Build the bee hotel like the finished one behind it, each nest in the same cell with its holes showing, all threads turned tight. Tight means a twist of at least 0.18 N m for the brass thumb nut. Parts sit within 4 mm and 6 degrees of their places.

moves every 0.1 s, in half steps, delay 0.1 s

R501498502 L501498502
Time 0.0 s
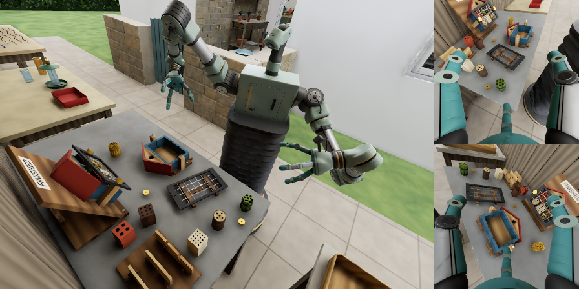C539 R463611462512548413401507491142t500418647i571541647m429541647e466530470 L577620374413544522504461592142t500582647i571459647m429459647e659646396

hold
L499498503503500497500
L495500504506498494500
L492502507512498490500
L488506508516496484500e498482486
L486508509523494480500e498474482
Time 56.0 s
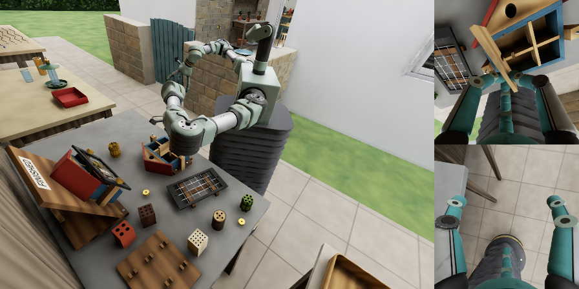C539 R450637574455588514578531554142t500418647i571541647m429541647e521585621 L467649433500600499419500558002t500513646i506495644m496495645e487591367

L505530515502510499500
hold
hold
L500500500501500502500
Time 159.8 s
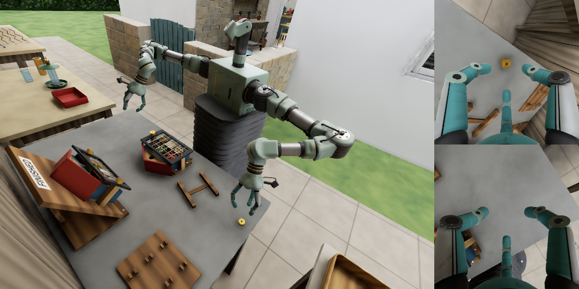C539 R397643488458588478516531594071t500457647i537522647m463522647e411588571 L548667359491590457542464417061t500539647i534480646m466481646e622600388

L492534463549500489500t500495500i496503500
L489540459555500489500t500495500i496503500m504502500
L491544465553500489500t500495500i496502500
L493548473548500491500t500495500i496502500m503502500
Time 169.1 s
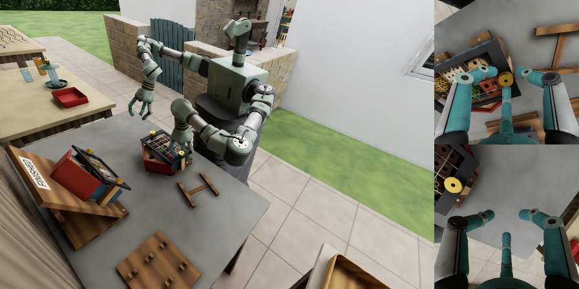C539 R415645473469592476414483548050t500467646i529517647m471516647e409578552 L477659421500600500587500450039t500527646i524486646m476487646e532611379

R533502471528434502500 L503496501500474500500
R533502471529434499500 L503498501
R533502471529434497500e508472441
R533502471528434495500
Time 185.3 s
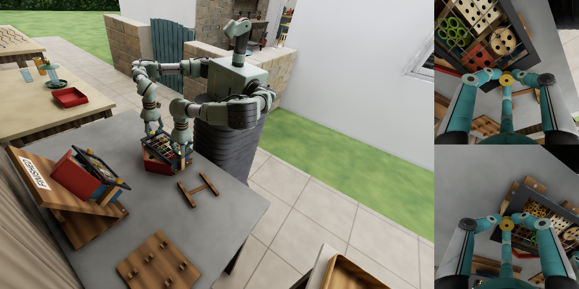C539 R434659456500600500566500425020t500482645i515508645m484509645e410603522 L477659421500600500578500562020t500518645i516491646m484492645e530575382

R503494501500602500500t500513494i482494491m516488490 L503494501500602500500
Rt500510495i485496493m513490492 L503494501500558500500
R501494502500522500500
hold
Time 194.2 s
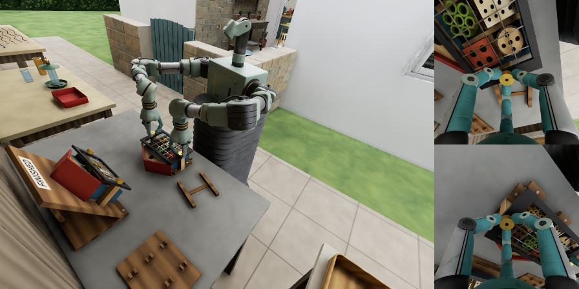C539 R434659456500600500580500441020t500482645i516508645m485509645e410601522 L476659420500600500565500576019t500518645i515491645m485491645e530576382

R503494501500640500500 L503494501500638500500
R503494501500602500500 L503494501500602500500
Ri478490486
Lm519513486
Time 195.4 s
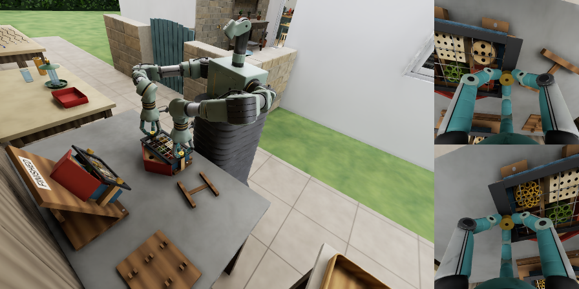C539 R434659456500600500508500400020t500482645i516508645m485508645e411608522 L476659420500600500600500501019t500518646i515491645m485491645e529572383

hold
R503492501
Li482515488m519513487
hold
Rt500508496i487494493m511494494 Lt500490496i490509494m511508494
R503494501501496502500t500501500i499499500m501499500 L503494503499496503500t500499500i499501500m501501500
R503494501501488502500t500499500i501501500m499501500 L503496503499488503500t500501500i501499500m499499500
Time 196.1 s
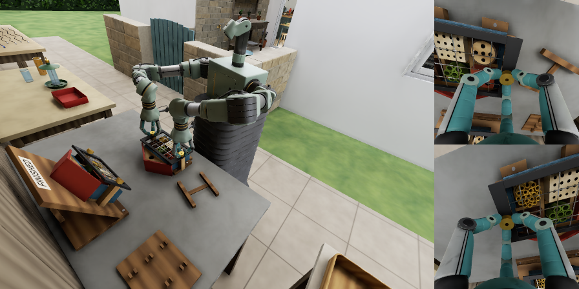C539 R434659455500600500508500400021t500482645i516509645m485509645e411607521 L477659420500600500600500501020t500519646i516491646m484491646e529572383

R503494501501478502500t500498500i502501500m498501500 L503496501501478502500t500502499i502499499m498499499
R503494501500454500500t500497499i502502499m497502499 L503498501500454500500t500503499i503498499m497499499
R503498501500418500500t500495500i504503500m496503500 L503498501502418499500t500505500i505497500m495498500
R501500502500384500500t500495501i504503501m495503501 L503500501500384500500t500505501i505497501m495497501
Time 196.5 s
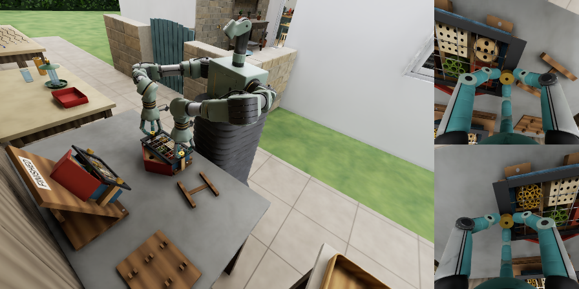C539 R434658455499600500523500403027t500478645i519510645m482510645e410606521 L477659421499600500598501517027t500522646i519489645m482489645e530572383

R501498502500362500500t500496501i504502501 L503498501500364500500t500504501
R503498501500354500500i503502501m497502501 L503498501500356500500i502498501m497498501
R503496501500352500500 L503498501500354500500
R503498501500352500500t500499500 L503498501500354500500t500501500i501499500
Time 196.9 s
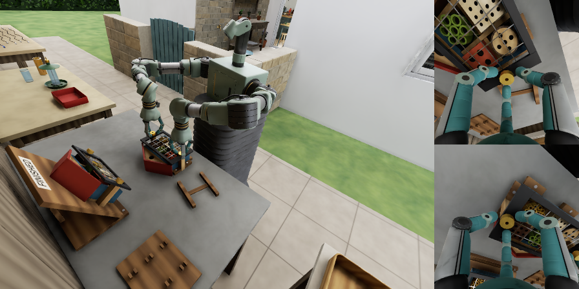C539 R434658455500600500583500445037t500473646i523513646m477513646e410600521 L477659421500600500561500579037t500527647i523487647m477487646e530576382

R503498501500354500500 L503498501500354500500
R503498501500354500500 L502498499501354502500
R503498501500352500500 L503498501501354502500
R503496501501352502500 L503498501501354502500
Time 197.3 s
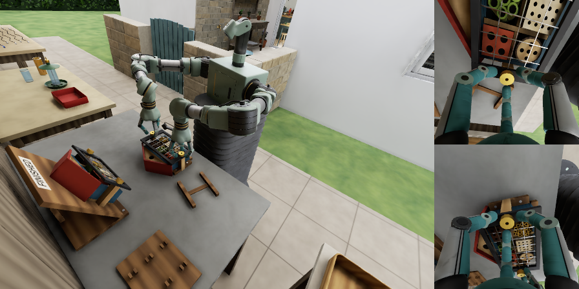C539 R434658455500600500597500524039t500473646i524514647m477514646e410595521 L477659420500600500484500599039t500527647i523486646m476486647e531580380

R501496502501352502500 L503498501502354499500
R501496502501352502500 L501496502500354500500
R501498502500352500500 L501498502500354500500
R503498501500352500500 L501498502500354500500
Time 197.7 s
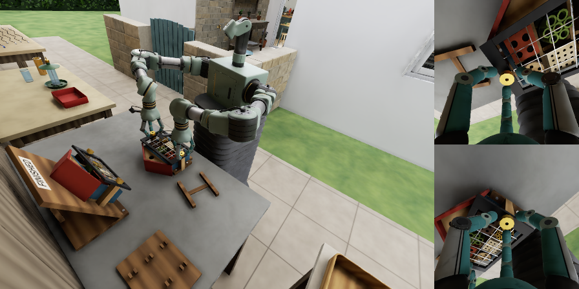C539 R434658455499600500538500592039t500473646i524514647m477514646e411588521 L477659420500600500412500547039t500527647i523486646m476486647e532586379

R503498501500352500500 L503498501500354500500
R503496501500352500500 L503498501500354500500
R503496501500352500500 L503498501500354500500
R501496502500352500500 L503498501500354500500
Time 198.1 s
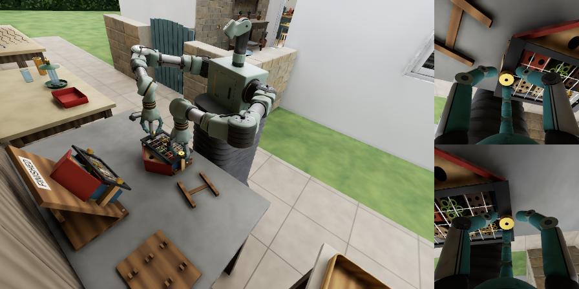C539 R434658455500600500467500594039t500473646i524514647m477514646e411584520 L477659420500600500403500477039t500527647i523486646m476486647e532590378

R501498502500354500500 L501496502500354500500
R501498502500354500500 L501498502500354500500
R503498501500352500500 L501498502500354500500
R503498501500352500500 L503498501500354500500
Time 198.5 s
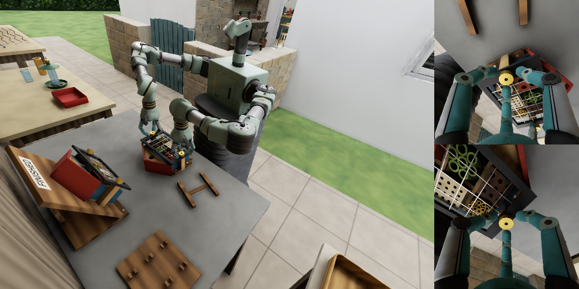C539 R434658455500600500408500540039t500473646i524514647m477514646e412580520 L477659420500600500451500413039t500527647i523486646m476486647e532596378

R503496501500352500500 L503498501500354500500
R503498501501352502500 L503498501500354500500
R501496502500352500500 L503498501500354500500
R501498502500352500500 L503498501500354500500
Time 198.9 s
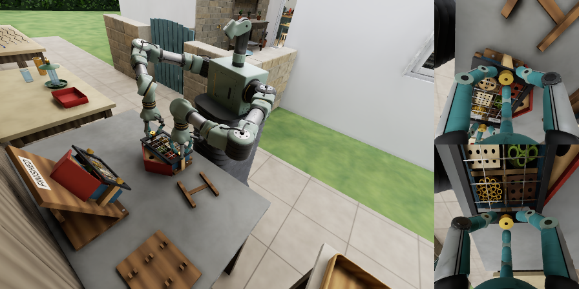C539 R434658455500600500409500459039t500473646i524514647m477514646e413577519 L477659420500600500530500405039t500527647i523486646m476486647e532602378

R501498502500352500500 L503498501500354500500
R503498501500374500500 L501498504500376500500
R503496501500416500500 L501498504500418500500
hold
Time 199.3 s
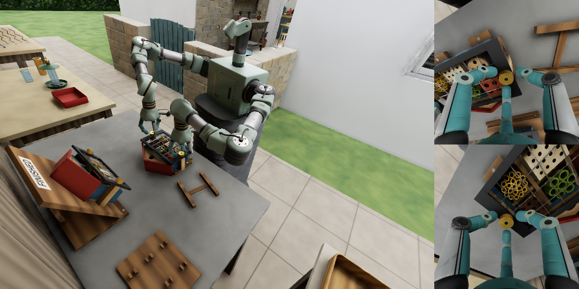C539 R434658455500600500464500407039t500473646i524514647m477514646e414574518 L477659420500600500588500452039t500527647i523486646m476486647e532609379

hold
hold
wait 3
R501500502
R501502502 L500500500
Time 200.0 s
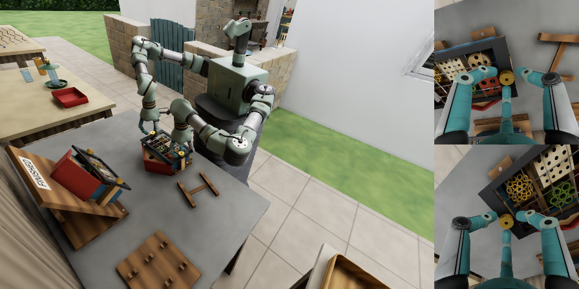C539 R434658455500600500474500404039t500473646i524514647m477514646e414573518 L477659421500600500592500462039t500527647i523486646m476486647e532611379

hold
hold
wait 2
R503498503501504502500t500507500i493496500m506496500 L503498503498504501500t500492500i494504500m507504500
R505498503501508502500t500511500i490494500m510494500 L505498503498508501500t500488500i490506500m510506500
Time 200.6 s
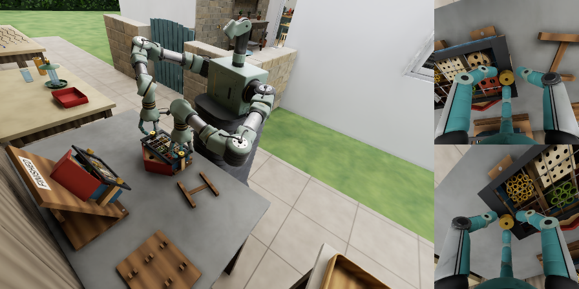C539 R434659455500600500474500404039t500473646i524514647m477514646e414574518 L476659420500600500592500461039t500527647i523486646m476486647e532611379

R505498503501518502500t500508500i493496500m507496500 L505498503498518501500t500496500i497502500m503502500
R505498503500532500500t500505498i493496497m507496497 L503498501500532500500t500495498i493504497m508505497
R503498501500568500500t500508495i487492492m512493493 L501498502500568500500t500489494i486508492m514508491
R501498502498604501500t500511494i483491490m516490490 L501496502500602500500t500485492i481511489m520511488
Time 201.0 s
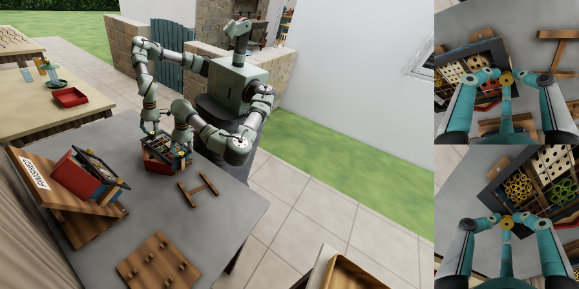C539 R434659456499600500466500406023t500481646i517510647m483510647e414574518 L477659421500600499589500454024t500520647i517490646m483490647e532610379

R501496504498632501500i484492491m515490491 L503496501500630500500t500489494i486509492m516507491
R503494503498644501500 L503494501500642500500m515506492
R503496503498648501500m513491492 L503494501500646500500m516507492
R503496503500648500500t500511495i483492491m514490491 L503494501500646500500t500489495i485510491
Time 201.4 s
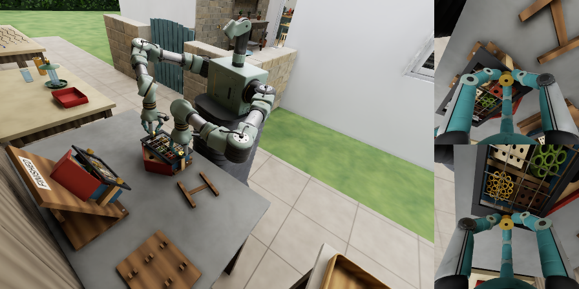C539 R434659456499600500416499445021t500482645i516509646m485510645e413576519 L477660420500600500544500410020t500518645i515490645m484492645e532605378

R503496503500648500500t500513493i481490489m516488489 L503494501500646500500
R503494501500648500500t500515492i479489487m518487488 L503494501498644501500t500488495m518507491
R503494501498648501500t500516492i478489486m519486487 L503494501498644501500t500488494i484511490m518507490
R503494501498648501500 L503494503498646501500t500487494i483512490m520508489
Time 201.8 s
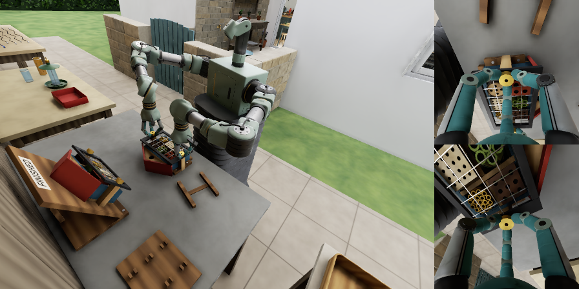C539 R434659456500600501406499535020t500482645i516509646m485510645e412581519 L477659420500600500455500410020t500518645i515490645m484492646e532596378

R503494501498648501500 L503494501500646500500t500486493i482513488m521509488
R503494501498648501500 L503494501500646500500t500485492i480513487m523509487
R503494501500648500500t500514493i481490489m517487489 L503494501500646500500
R503494501500648500500t500516492i479488487m519486487 L503494501500646500500
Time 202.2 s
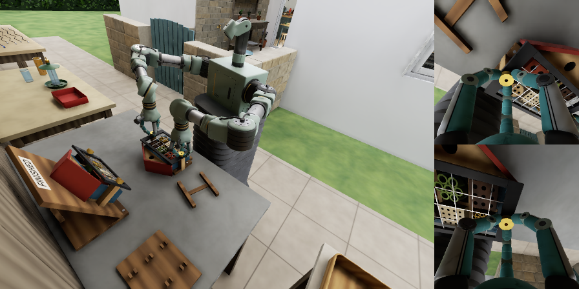C539 R434659456500600500453500588020t500482645i515509645m485509645e411584520 L477660421500600500408500462020t500518645i515491645m484492645e532592378

R503494501500648500500t500514493i481490489m517487489 L503494501498646501500
R503494501498650501500t500512494i484491491m515488491 L503494501498646501500
R503494501498650501500t500514493i481490489m517487489 L503494501498646501500
R503494501500648500500t500513494i483491490m515488490 L502494499500646500500
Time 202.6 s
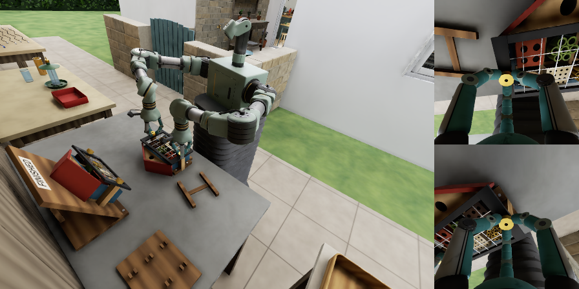C539 R434659456500600500533500594020t500482645i516509645m485509645e411588521 L477660421500600500409500541019t500518645i516491645m484492645e532586379

R503494501500648500500t500514493i481490489m517487489 L502494499500646500500
R503494501500648500500t500513494i483491490m515488490 L502494499500646500500
R503494501500648500500t500511495i486492492m513489492 L503494501500646500500
R503494501500648500500 L503494501498646501500
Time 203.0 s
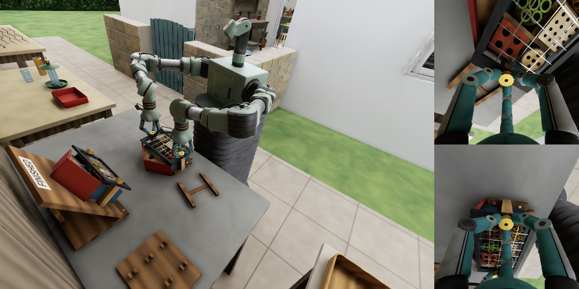C539 R434659456500600500592500539020t500482645i515509645m484509645e410594522 L477660421500600500468500595019t500518645i516491645m484492645e531581380

R503494501500648500500 L503494501498646501500
R503494501500648500500 L503494501498646501500
R503494501500648500500 L503494501499646498500
R501494502500648500500 L503494501499646498500
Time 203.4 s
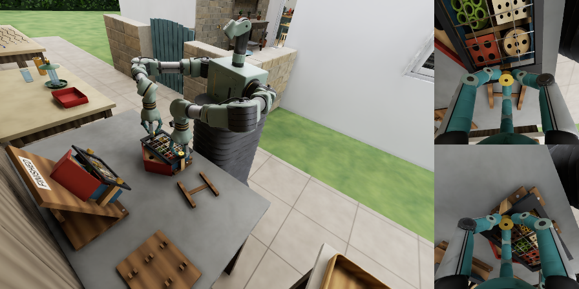C539 R434659456500600500591500458021t500481645i515509646m484509646e410599522 L477660420499600500547501588019t500518645i516491645m485492645e530577381

R501494504500648500500 L503494503499646498500i480513486m522508487
R501494504500640500500 L503494503500640500500
R503494503500602500500t500513494i484491491m516488490 L503494503500602500500
R503494503500558500500t500515492i482489489m518487488
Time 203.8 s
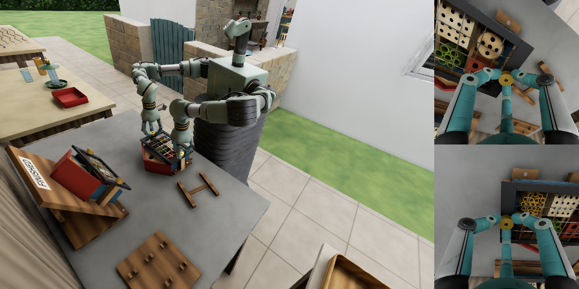C539 R434659456500600500531500405021t500481645i516509646m484509646e410606521 L477660420500600500597500526020t500517645i516491645m485491645e529573383

Rt500511495i487492493m513489492
hold
hold
hold
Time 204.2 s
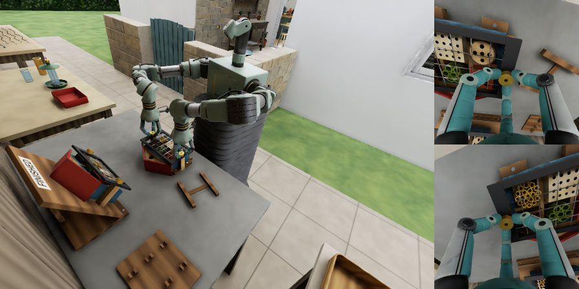C539 R434659456500600500506500400020t500482645i516509646m484509646e411608521 L477660420500600500600500502020t500517645i516491645m485491645e529572383

hold
Rt500513494i484491491m515488490
Rt500516492i481489488m519486487 L503490503
Rt500517491i480488487m520485486
hold
L503490503
Rt500512494i486491492m514488491 Li478513486
Rt500511495i487492493m513489492
hold
L503498503
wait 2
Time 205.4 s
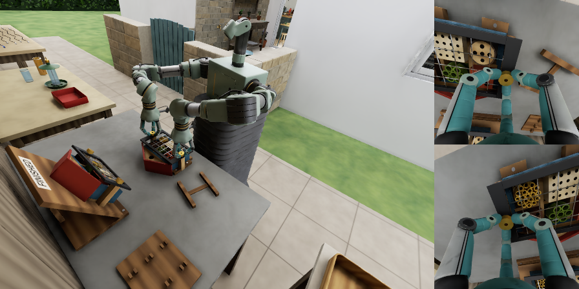C539 R434659456500600500506500400021t500481645i516509646m484509646e411608521 L477660421500600500600500502020t500517645i516491645m485491645e529572383

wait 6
R503496501500496500500t500506497i493495496m508494496 L503492501500496500500t500492496i487507493m513505494
R503496501500492500500t500501500i499499500m501499500 L503488503500492500500t500499500i499501500m501501500
R503496501500482500500t500499500i501501500m499501500 L503488501500482500500t500501500i501500500m499499500
R503496503498468501500t500498500i502501500m498501500 L503490501500468500500t500502500i502499500m498499500
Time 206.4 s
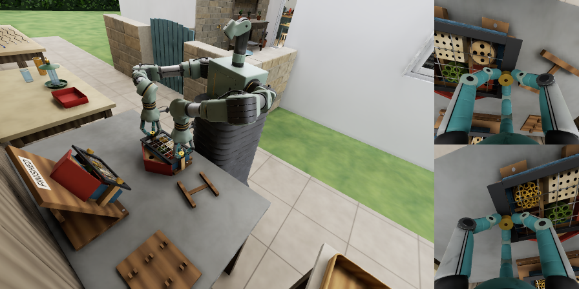C539 R434659456500600500508500400022t500481646i516509646m483509646e411608521 L477660421500600500600500504021t500518645i517490646m484491646e529572383

R501498502499432503500t500497499i503502499m497502499 L503494501500432500500t500503499i503498499m498499499
R501498502501396502500t500494500i506503500m495503500 L503496501500398500500t500506500i504497500m495497500
R501498502501368502500m495503500 L503498501500370500500t500506501i504497501m495497500
R500498500502356499500i504502501 L500498500500360500500i503498501
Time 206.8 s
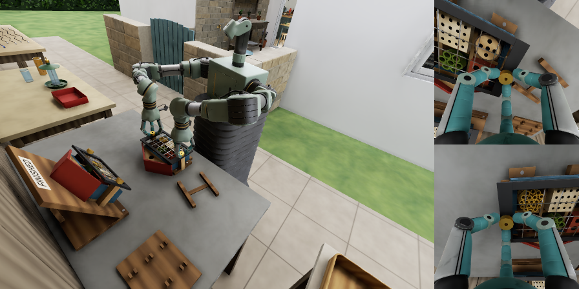C539 R434659456499600500538500408030t500477645i519511646m480511646e410605522 L477658421500600500594500534029t500522645i520489645m481489646e530573382

R503498501500352500500t500498501 L503500501500356500500t500503501m497499501
R503496501500352500500m500501500 L503498501501356502500i501499500
R503496501500352500500i501501500 L503498501498354501500
R503496501500352500500 L503498501500354500500i501500500
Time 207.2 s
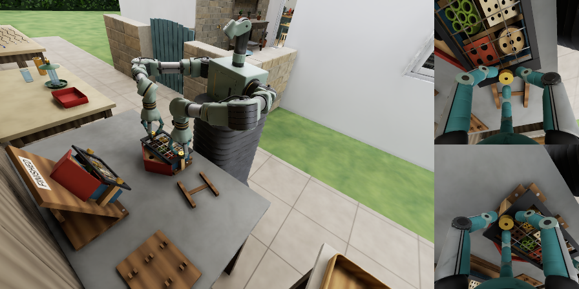C539 R434659456500600500594500465038t500473647i523513647m476513646e410599522 L477659421500600500542500591037t500527646i523487646m477487647e530577381

R503498501500352500500 L503498501500354500500
R501498502500352500500 L503498501501354502500
R503498501501352502500 L501496502499354503500
R503496501501352502500 L503498501500354500500
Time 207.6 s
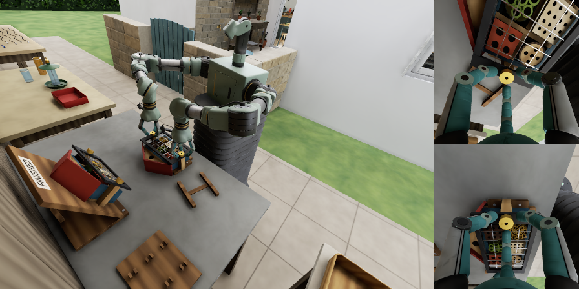C539 R434659456500600500589500545039t500473647i524514646m477513646e410593521 L477659421500600500462500593038t500527647i524487646m476487647e531581380

R503496501500352500500 L501496502500356500500
R501498502502352499500 L503498501500356500500
R501498502500352500500 L501498502500354500500
R501498502500352500500 L503498501500354500500
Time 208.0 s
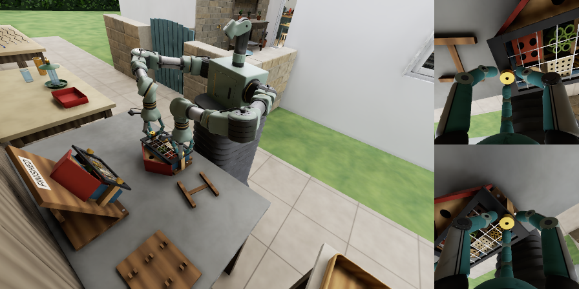C539 R434659456500600500527500596039t500473647i524514646m477513646e411587521 L477658421500600500407500536038t500527647i524487646m476487647e532586379

R503496501500352500500 L503498501501354502500
R503496501500352500500 L503498501500354500500
R503496501500352500500 L503498501500354500500
R503498501500352500500 L501498502500354500500
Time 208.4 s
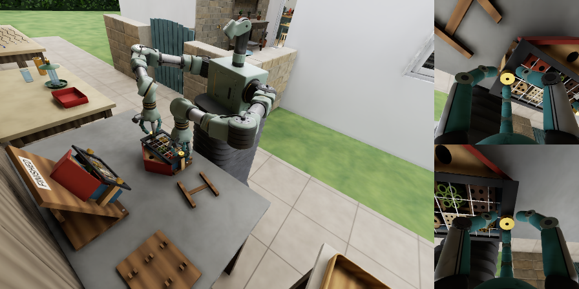C539 R434659456500600500447500585039t500473647i524514646m477513646e411583520 L477659421500600500410500457038t500527647i524487646m476487647e532592378

R501498502500352500500 L501498502500356500500
R501498502500352500500 L501498502500356500500
R501496502500352500500 L503498501500356500500
R503496501500352500500 L503498501500354500500
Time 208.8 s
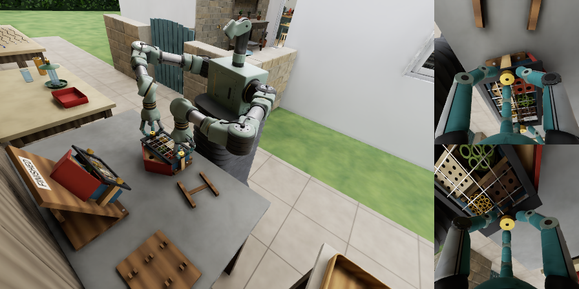C539 R434659456500600500402500518039t500473647i524514646m477513646e412579519 L477658421500600500470500405038t500527647i524487646m476487647e532598378

R503498501500352500500 L503498501500354500500
R503498501501352502500 L503496501500354500500
R501498502501352502500 L501498502500354500500
R503498501500360500500 L501498502500362500500
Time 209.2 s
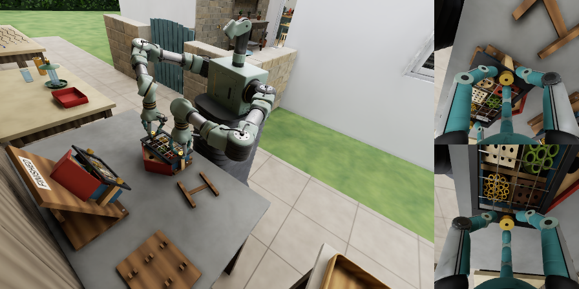C539 R434659456500600500420500439039t500473647i524514646m477513646e413576519 L477658421500600500549500413038t500527647i524487646m476487647e532604378

R503496501500398500500 L501498502500400500500
hold
L503498501498480501500
R501498502
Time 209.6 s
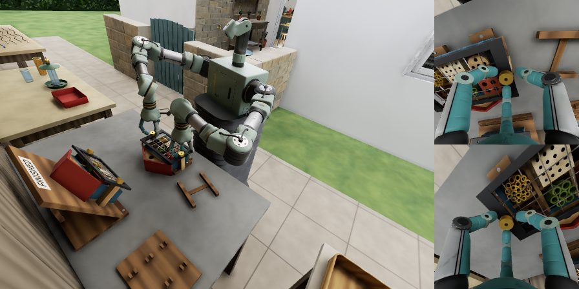C539 R434659456500600500472500404039t500473647i524514646m477513646e414574518 L477659421500600500591500458038t500527647i524487646m476487647e532610379

hold
hold
R501498502500504500500t500509500i493496500m506496500 L501496502502504499500t500492500i493504500m508504499
R499498503502508499500t500512500i490494500m510495500 L501496502502510499500t500488500i490505500m511506500
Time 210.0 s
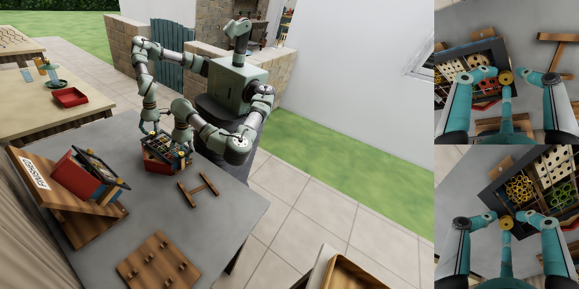C539 R434659456500600500474500403039t500473647i524514646m477513646e414574518 L477659421500600499592500460038t500527647i524487646m476487647e532610379

R499498503502518499500t500508500i493496500m507496500 L501496502502520499500t500496500i497501500m503501499
R501498502500532500500t500506497i492495496m507496497 L501498502500532500500t500494497i491505496m509505496
R500498500500564500500t500512493i485491491m514491491 L501498502500564500500t500487493i483510490m519511489
R500498500498596501500t500519489i477487484m522486485 L501498502500594500500t500479489i474515483m527516482
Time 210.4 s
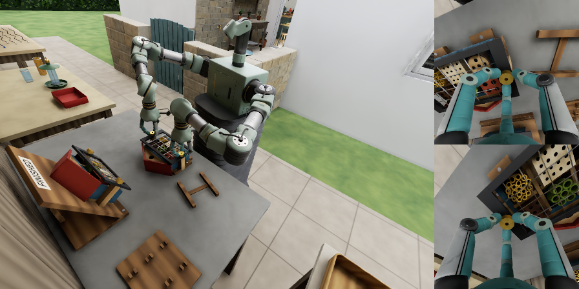C539 R434659456500600501466501406023t500481647i517509647m483510647e414574518 L477658421500600500588500452023t500519646i517490646m483490646e532609379

R501496502500620500500m521487486 L501496502500618500500t500480488i474515482m527515481
R503494501498630501500i478489486m520488487 L503496501501628502500t500480489i475514483
R503494501501632502500t500519490i476488485m522488486 L501496502501632502500m527514482
R502494499501634502500t500519489i476487484 L501496502501634502500
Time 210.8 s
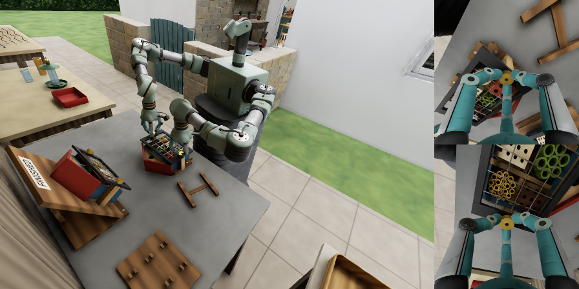C539 R434659456500600500420500440020t500482646i516509645m485508645e413576519 L477659421500600500547500412019t500517645i515492645m484492645e532604378

R503494501500634500500t500520489m523488485 L501496502500634500500
R501494502498634501500i475486483m523487484 L501496502500634500500
R501494502498634501500t500520489m524487484 L503496501500632500500
R501494502500634500500 L503496503500632500500
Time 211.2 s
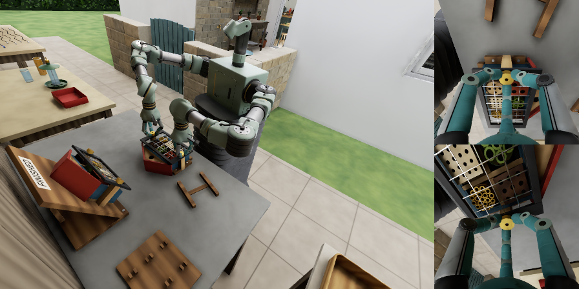C539 R434659456500600500401500511019t500483645i516509645m485508645e412579519 L477659421500600500474500403019t500517645i515492645m484491646e532598378

R501494502500634500500 L503496503500632500500
R501494502501634502500 L503496503500634500500
R501494502501634502500 L503496503501634502500
R501494502501630502500 L503496503501630502500
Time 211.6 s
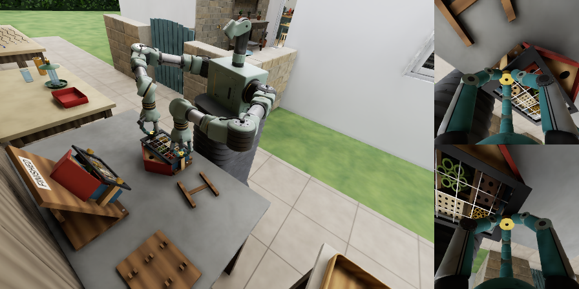C539 R434659456500600500435500576019t500482645i516509645m485508645e412582520 L477659421500600500416500446019t500517645i515492645m484492646e532592378

R501494502500612500500 L503496503500612500500
R501494504500588500500 L503496503500588500500
R501494504498560501500 L503496503500560500500
R501494504501540502500 L505496503500538500500
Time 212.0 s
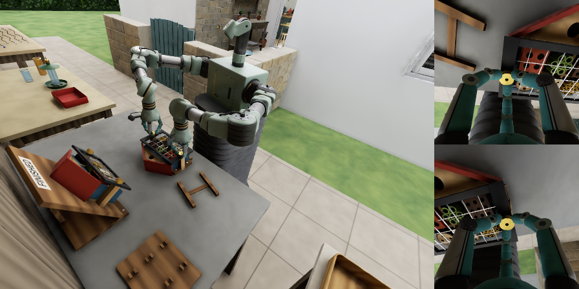C539 R434659456500600500495500600019t500482645i516509645m485508645e411586520 L476659421500600500400500509019t500517645i515491645m483492646e532588379

R501494504501528502500 L505494503500526500500
R501494504500524500500 L505494503498522501500m529513481
R503496503500498500500 L503498503500498500500
hold
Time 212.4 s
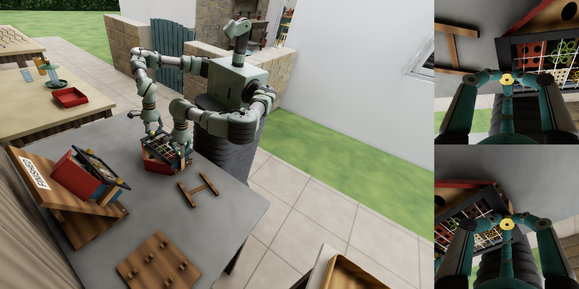C539 R434659456500600500515500599019t500482645i516509645m485509645e411587521 L476659421500600501404500528019t500518645i514491645m483493646e532586379

hold
R503496501 L503496501
hold
hold
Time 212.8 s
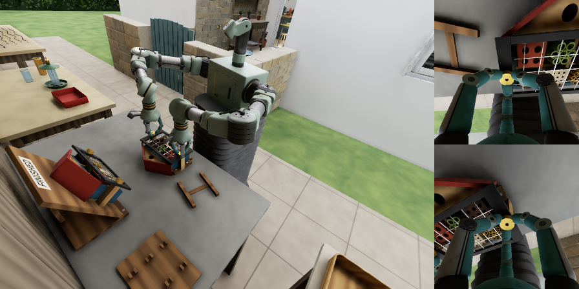C539 R434659456500600501511499599019t500483645i516509645m485508645e411587521 L476659421500600501403500525019t500517645i514492645m483492646e532587379

R503494501498502501500i475485482 L505496503
R503492501498508501500 L505494503498500501500
R503492501498518501500
R503492501500526500500
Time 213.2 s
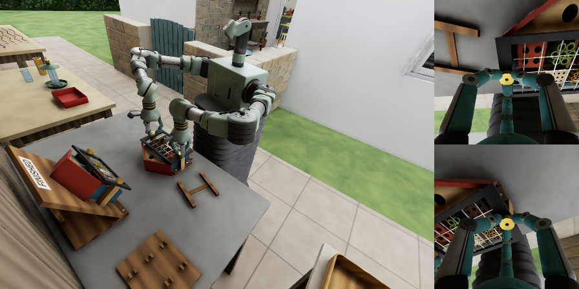C539 R434659456500600500515500599019t500483645i516509645m485509645e411587521 L476659421500600500403500524019t500517645i515492645m483492646e532587379

R503492501500524500500
R503492503500520500500 Li477513484m529513481
R503492503500526500500
R503492503500540500500
